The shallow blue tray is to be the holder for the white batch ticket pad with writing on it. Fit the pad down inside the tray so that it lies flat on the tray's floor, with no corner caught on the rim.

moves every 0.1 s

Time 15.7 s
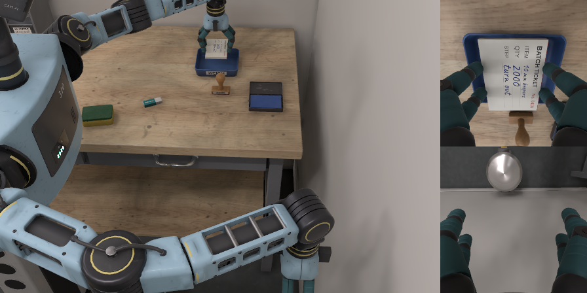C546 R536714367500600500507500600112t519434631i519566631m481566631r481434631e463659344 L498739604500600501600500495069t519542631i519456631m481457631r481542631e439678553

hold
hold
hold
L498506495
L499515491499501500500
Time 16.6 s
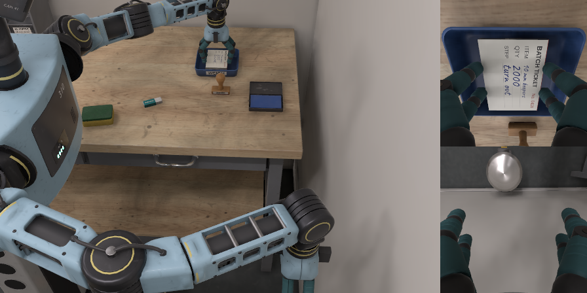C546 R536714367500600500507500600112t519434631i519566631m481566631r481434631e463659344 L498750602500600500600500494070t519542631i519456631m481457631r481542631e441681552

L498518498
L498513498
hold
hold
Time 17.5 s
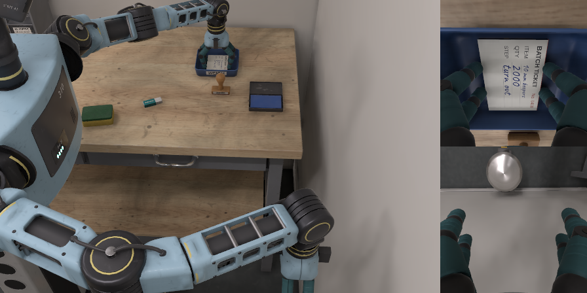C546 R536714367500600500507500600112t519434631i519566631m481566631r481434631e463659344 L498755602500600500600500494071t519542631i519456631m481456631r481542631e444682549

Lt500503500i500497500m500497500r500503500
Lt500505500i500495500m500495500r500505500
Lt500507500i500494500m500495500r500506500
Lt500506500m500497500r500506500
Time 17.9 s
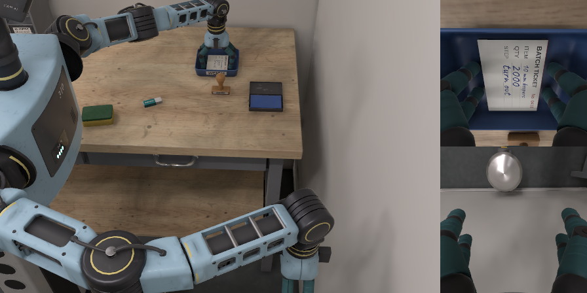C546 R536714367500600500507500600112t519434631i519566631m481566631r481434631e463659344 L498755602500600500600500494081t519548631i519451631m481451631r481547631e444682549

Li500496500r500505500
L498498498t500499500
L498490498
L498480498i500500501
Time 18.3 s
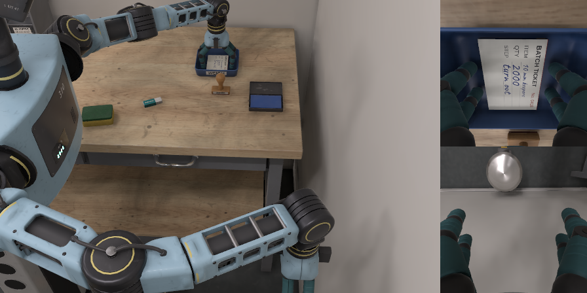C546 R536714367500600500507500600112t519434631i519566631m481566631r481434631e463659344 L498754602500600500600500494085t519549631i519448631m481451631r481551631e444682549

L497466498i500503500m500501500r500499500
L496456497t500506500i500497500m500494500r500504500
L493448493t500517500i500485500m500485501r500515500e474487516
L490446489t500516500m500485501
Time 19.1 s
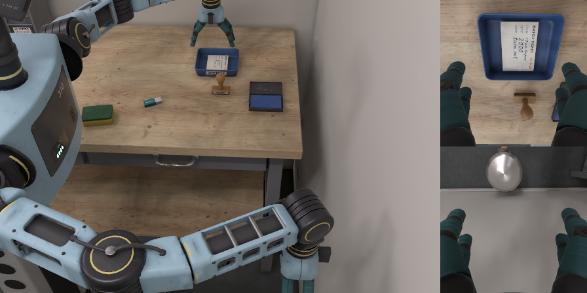C546 R536714367500600500507500600112t519434631i519566631m481566631r481434631e463659344 L494728597500600501600500494112t519566631i519434631m481434631r481566631e427673559

hold
hold
hold
hold
hold
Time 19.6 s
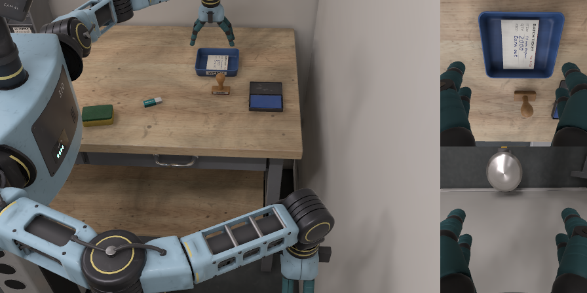C546 R536714367500600500507500600112t519434631i519566631m481566631r481434631e463659344 L494727597500600500600500494112t519566631i519434631m481434631r481566631e427672559

L497499498
hold
L497499499
hold
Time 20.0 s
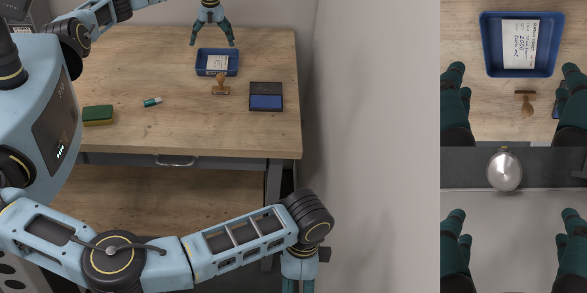C546 R536714367500600500507500600112t519434631i519566631m481566631r481434631e463659344 L494727597500600500600500494112t519566631i519434631m481434631r481566631e426672559

hold
hold
hold
hold
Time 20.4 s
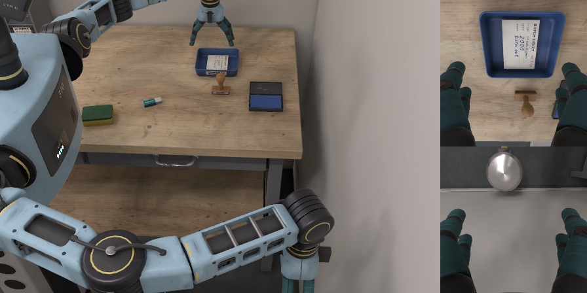C546 R536714367500600500507500600112t519434631i519566631m481566631r481434631e463659344 L494727597500600500600500494112t519566631i519434631m481434631r481566631e426672559

hold
hold
hold
hold
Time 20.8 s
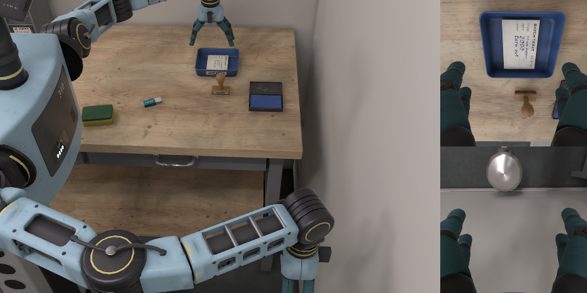C546 R536714367500600500507500600112t519434631i519566631m481566631r481434631e463659344 L494727597500600500600500494112t519566631i519434631m481434631r481566631e426672559

done
